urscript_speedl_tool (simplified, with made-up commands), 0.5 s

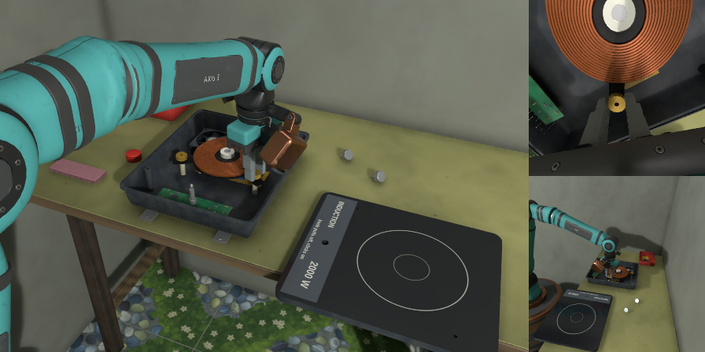R -10 582 805, 0 100 0, 61 0 79, 22. Base. Camera 639, 1 59 80, 100 -1 0

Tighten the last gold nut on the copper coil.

speedl(in_tool([0.000, 0.000, 0.000, 0.00, 0.00, 0.15]), a=5)
rq_move(169)
set_base([0.000, 0.000, 0.000])
